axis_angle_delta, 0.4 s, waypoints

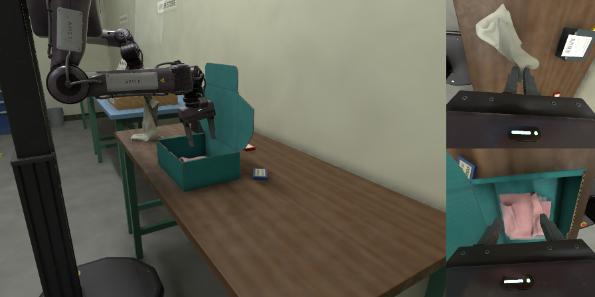R 387 -214 142, 17 0 -99, -99 -1 -17, 70. L 349 296 210, 30 0 -95, 95 1 30, 10. Base. Camera -15 -1102 446, 45 83 -33, 88 -48 0

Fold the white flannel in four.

right position: 0.0 0.0 0.0
left position: 0.1 -2.9 -3.4; rotation: 0.00 1.00 0.01 3.4; gripper: 0.5
base: 0.0 0.0 0.0
